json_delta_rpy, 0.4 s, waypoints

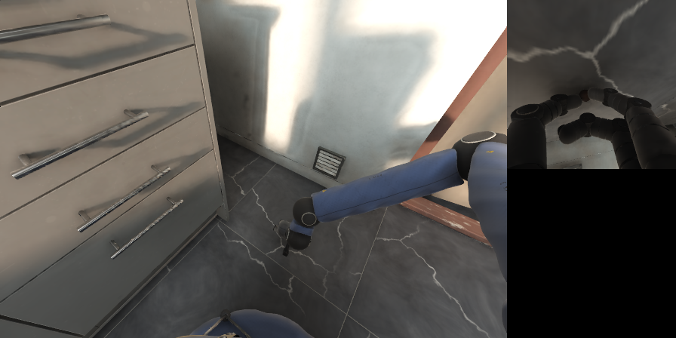R 613 -51 22, 55 8 -83, 19 96 22, 0, tips 0 -27 168, 15 3 169, -15 -25 119. Base. Head 10 45. Camera 134 11 864, 69 12 -71, 17 -99 0

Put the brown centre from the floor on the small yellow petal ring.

{"arm": {"position": {"x": 0.6, "y": 0.0, "z": 5.5}, "rotation": {"roll": -0.8, "pitch": 5.4, "yaw": 0.0}, "thumb": {"thumb_x": 0.0, "thumb_y": 8.1, "thumb_z": -2.9}, "index": {"index_x": 0.0, "index_y": -11.1, "index_z": -6.2}, "middle": {"middle_x": 0.0, "middle_y": 0.1, "middle_z": 0.0}}, "head": {"pan": -0.1, "tilt": 0.0}}
